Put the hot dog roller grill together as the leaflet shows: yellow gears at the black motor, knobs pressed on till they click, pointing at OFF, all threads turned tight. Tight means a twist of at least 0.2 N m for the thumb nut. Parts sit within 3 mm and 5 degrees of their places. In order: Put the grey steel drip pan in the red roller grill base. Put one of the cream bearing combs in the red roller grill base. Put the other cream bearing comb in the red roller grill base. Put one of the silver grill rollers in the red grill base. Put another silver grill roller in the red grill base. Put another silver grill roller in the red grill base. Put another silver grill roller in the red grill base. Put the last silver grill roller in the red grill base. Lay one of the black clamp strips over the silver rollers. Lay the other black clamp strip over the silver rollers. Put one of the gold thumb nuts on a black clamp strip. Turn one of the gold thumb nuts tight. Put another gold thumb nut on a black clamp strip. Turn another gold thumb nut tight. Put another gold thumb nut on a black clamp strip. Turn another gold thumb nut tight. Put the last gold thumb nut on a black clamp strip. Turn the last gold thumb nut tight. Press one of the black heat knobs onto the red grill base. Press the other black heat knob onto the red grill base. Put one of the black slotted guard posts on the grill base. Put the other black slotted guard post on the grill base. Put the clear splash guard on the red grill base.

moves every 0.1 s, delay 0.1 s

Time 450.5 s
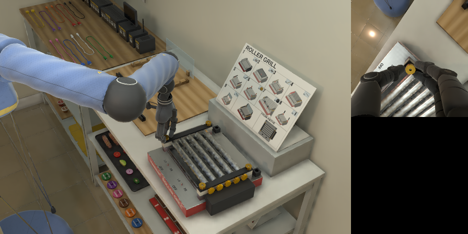C539 R488787570500600500522500598024t500476676i515522677m485522677e462664473

R500498500500453500500t500498501i500502501m500502501
R499499501500452499500
R499499501500452499500
R499498501499453499500
R500498501499453499500
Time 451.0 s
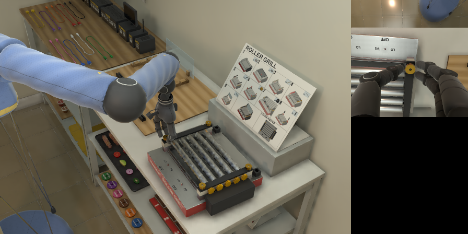C539 R489787570500600500438500578028t500474677i515524678m485524678e462665473

R499499501500452500500
R499499501500453500500
R499498501500453499500
R498498502500452499500
R498498502500452500500
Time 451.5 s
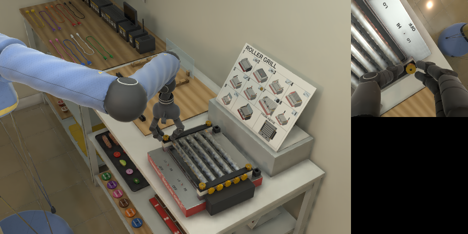C539 R489787571500600500400500500028t500474677i515524678m485524678e462665473

R498499502500453500500
R498499501500453499500
R498498501500453499500
R497498501500453500500
R497498501500452500500
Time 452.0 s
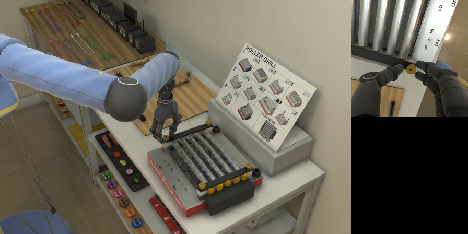C539 R489787571500600500438500422028t500474677i515524678m485524678e462665474

R497499501500452499500
R497499501500453499500
R497498500500453500500
R498498500500452500500
R498498500500452499500
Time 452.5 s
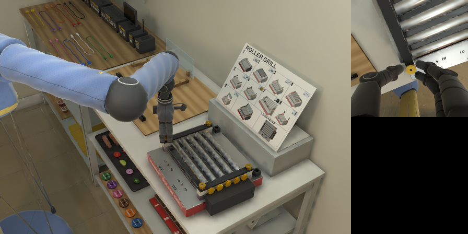C539 R488787572500600500523500403028t500474677i515524678m485524678e462665474

R497499500500453499500
R497498499500453500500
R497498499500454500500
R498500500500469500500
R498503500500488500500
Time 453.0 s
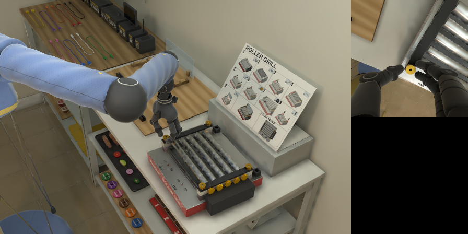C539 R487787571500600500589500454028t500474677i515524678m485524678e462665474

hold
R498501500500500500500
Ri500501501
hold
hold
R498498500499501499500t500505500i500497501m500495500
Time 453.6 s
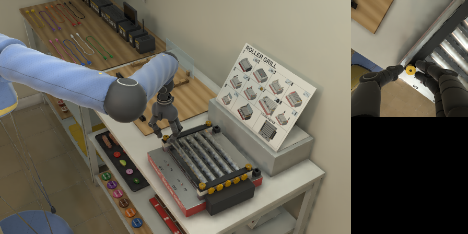C539 R487788571500600500591500458028t500474677i515524677m485524678e462666473

R498495500499501497500
R498495501499501498500t500505500i500496500m500494500
Rt500505500i500495500m500495500
R499498501500504500500t500501500i500499500m500499500
R499498501500510500500t500506497i500495498m500494497
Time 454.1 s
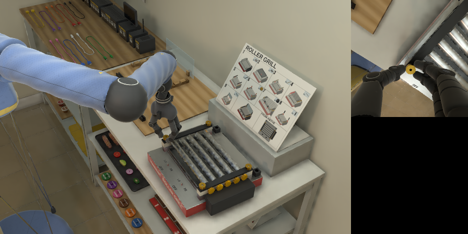C539 R487787571503600499590497456018t500479677i515520678m485520679e462665474

R499498501500525500500t500511495i500493497m500491496
R499499501500540500500t500510496
R499498501500547500500t500509496m500492497e503501505
R500498501500548500500t500511496i500493498m500490497
R500498501500548500500t500514494i500491496m500489496
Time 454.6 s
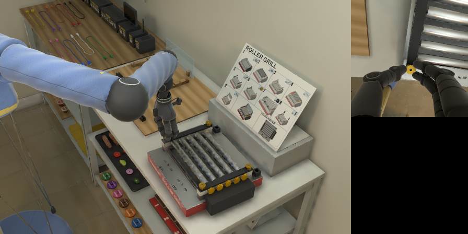C539 R488787572502600497540497408013t500482675i515517677m485518677e463666475

R500498501500548500500t500516493i500489496m500487495
R500498500500548500500
R500498500500548500500i500489496m500486495e500501500
R500498500500548500500t500515494
R499498500500548500500m500487495
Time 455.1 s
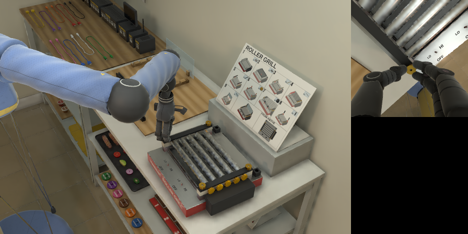C539 R489787572499600497452497412012t500483675i515517677m485517677e463668476

R499498499500549500500
R499498499500549500500e498501496
R499498499500548500500
R499498499500548500500t500514494i500490496m500488496
R498498499501548500500
